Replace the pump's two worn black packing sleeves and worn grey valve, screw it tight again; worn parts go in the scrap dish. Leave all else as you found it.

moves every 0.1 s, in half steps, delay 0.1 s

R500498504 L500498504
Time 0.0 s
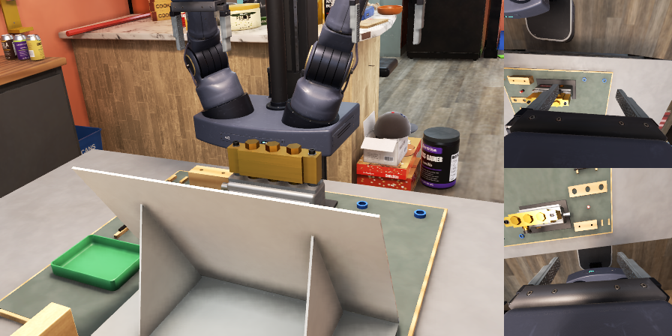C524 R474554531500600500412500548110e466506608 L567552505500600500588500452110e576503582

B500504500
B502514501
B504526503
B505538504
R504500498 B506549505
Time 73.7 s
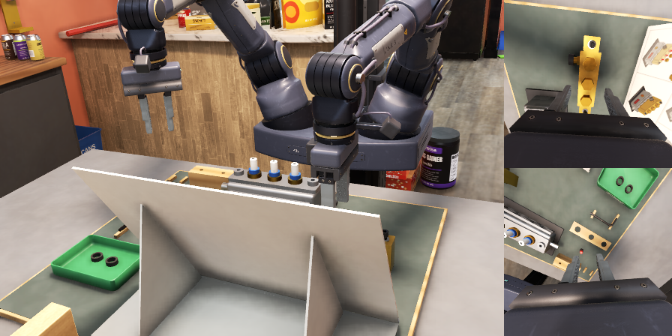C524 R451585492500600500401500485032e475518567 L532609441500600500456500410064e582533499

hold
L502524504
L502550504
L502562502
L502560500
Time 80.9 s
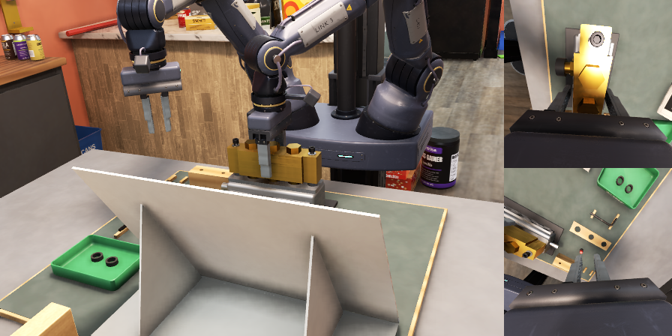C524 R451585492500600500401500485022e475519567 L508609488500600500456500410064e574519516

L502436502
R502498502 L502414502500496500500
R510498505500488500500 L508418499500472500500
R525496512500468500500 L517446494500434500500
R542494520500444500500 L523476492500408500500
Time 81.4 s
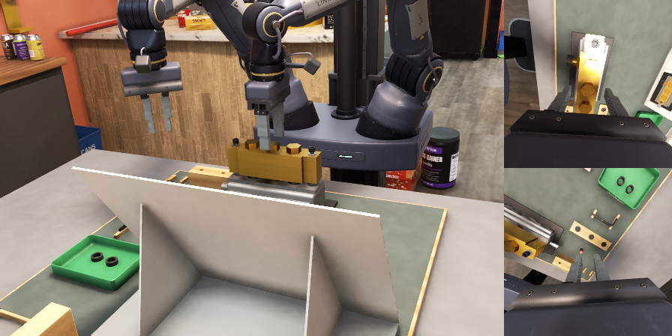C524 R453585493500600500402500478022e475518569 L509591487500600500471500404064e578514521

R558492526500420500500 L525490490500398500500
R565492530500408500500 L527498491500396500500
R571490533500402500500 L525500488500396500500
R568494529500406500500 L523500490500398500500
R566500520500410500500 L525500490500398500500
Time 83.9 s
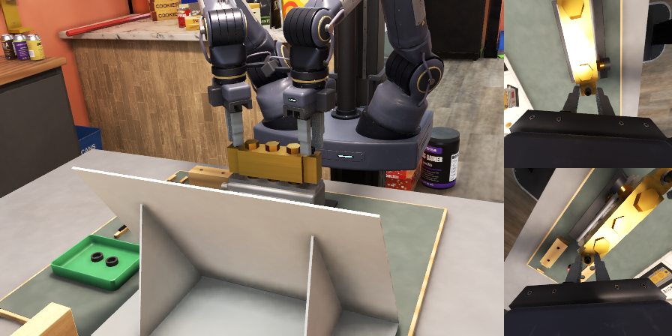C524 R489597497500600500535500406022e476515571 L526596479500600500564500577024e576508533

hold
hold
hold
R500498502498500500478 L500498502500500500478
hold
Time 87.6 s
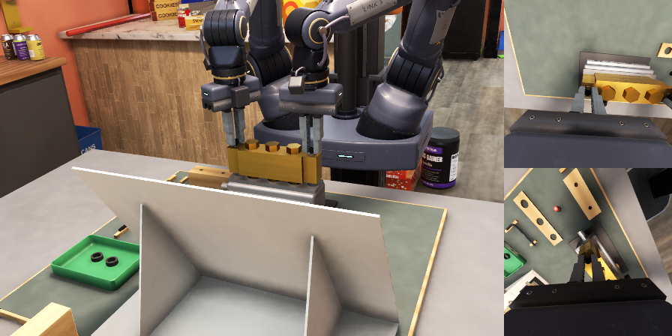C524 R489597497500600500583500556012e509509568 L526597479500600500410500544012e596518510

hold
hold
hold
R502498502500474500500 L500498502500472500500
R502498502500426500500 L500498502500426500500
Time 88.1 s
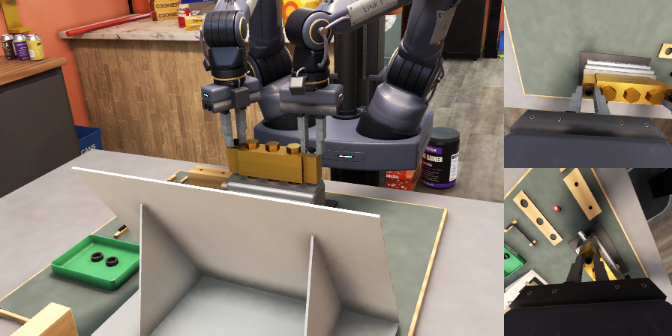C524 R489597497500600500581500558020e508509568 L527597479500600500409500541021e595518511

R500498502500392500500 L498498502500394500500
R498498504500382500500 L500498502500382500500
R500498504500382500500 L500498502500382500500
R502498502500380500500 L500498502500380500500
R500498502500380500500 L500498502500380500500
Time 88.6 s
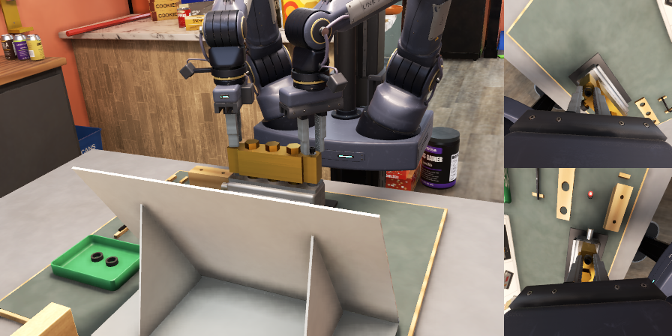C524 R489597497500600500505500600020e500509569 L527597479500600500411500455021e592515515

R500498502500382500500 L502498502500380500500
R500500502500382500500 L502500502500382500500
R500498502500384500500 L500500502500384500500
R500498502500382500500 L500498502500382500500
R500498502500384500500 L500498502500384500500
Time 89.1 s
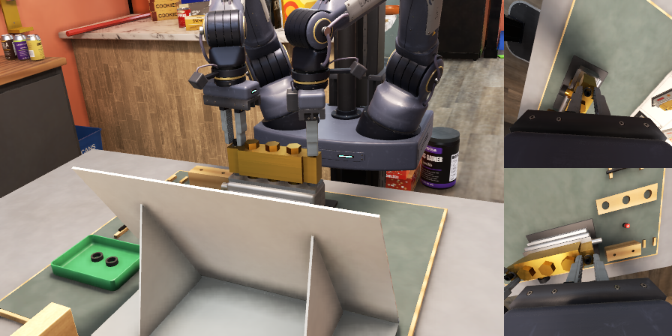C524 R488597497500600500412500547020e491510571 L526597479500600500503500400021e588512520

R502500502500382500500 L502498502500382500500
R502500502500384500500 L502498502500384500500
R500498502500384500500 L500498502500384500500
R500498502500384500500 L500500502500384500500
R500498500500384500500 L500500502500384500500
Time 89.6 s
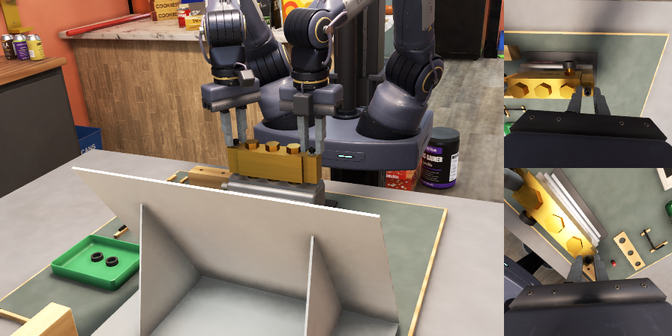C524 R488597497500600500419500441020e483512571 L527597479500600500591500460021e583510526

R502500502500382500500 L502498502500384500500
R502500502500382500500 L502496502500382500500
R502498502500382500500 L502498502500380500500
R502498502498382500500 L500500502500382500500e467498525
R500498502498382500500 L500498502500382500500
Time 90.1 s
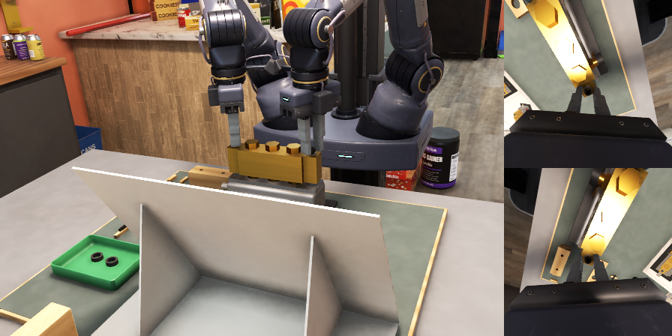C524 R489597497500600500517500401020e476515571 L527597479500600500577500564021e577508531

R500498502500380500500 L500496502498380500500
R500498500500380500500 L502498502498382500500
R502500500500408500500 L502500502500408502500
R502500502500456500500 L502500502500456502500
L502500500500490500500
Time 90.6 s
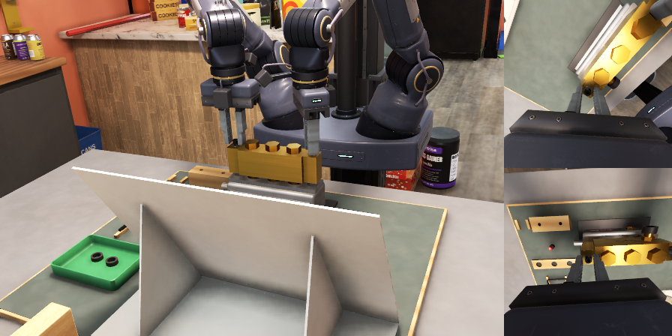C524 R488597497500600500595500468020e470519571 L526597479500600500480500598021e569508538

hold
L502498502
R502498502500500500480 L502498502500500500479
hold
hold
hold
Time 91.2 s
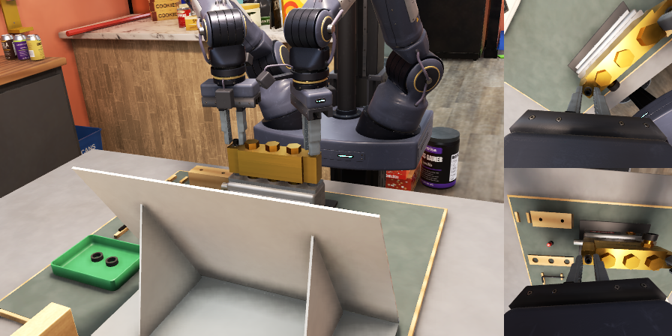C524 R489597497500600500595500470013e470519571 L526597479500600500478500598021e569508538

hold
hold
hold
hold
R500498502500528502500 L502498502500528500500
R500498502500574502500 L502500502500574500500
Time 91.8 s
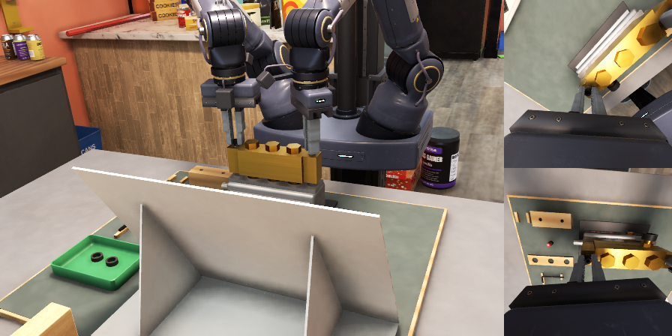C524 R489597497500600500595500470012e470519571 L526597479500600500478500598012e569508538

R500498502500606500500 L502500502500606500500
R500498502500616500500 L502500502500616500500
R500498502500618502500 L502500502500618500500
R500500502500618502500 L502500502500618500500
R500500502500620500500 L502500502500618500500
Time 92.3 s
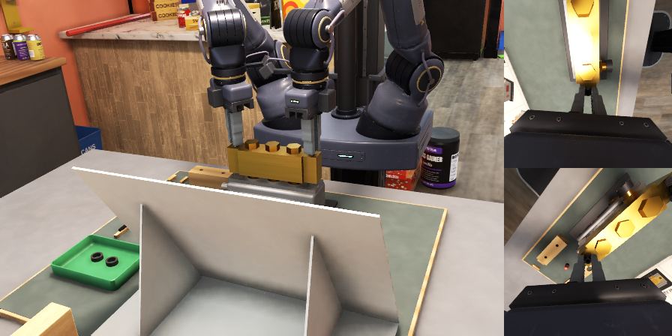C524 R489597497500600500533500406012e475515571 L526597479500600500565500576012e575508532

R500500502500616500500 L502500502500616500500
R500500502500616500500 L502500502500616500500
R500500502500618500500 L502500502500618500500
R500500502502616500500 L502500502500616500500
R500500502502616500500 L502500502500616500500
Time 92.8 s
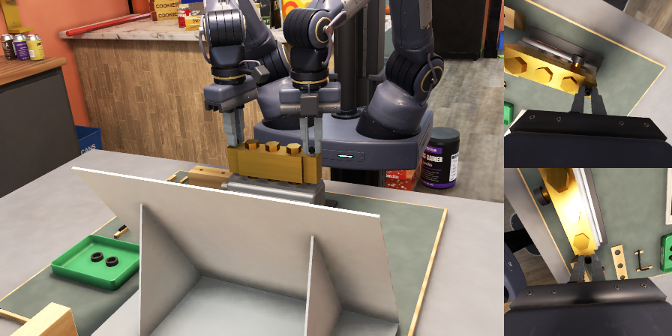C524 R489597497500600500422500438012e484512571 L526597479500600500593500463012e583510525

R500500502500618500500e535492495 L502500502500618500500
R500500502500618500500 L502500502500618500500
R500500502500618500500 L502500502500618500500
R500500502500618500500 L502500502500618500500
R500500502500618500500 L502500502500616500500
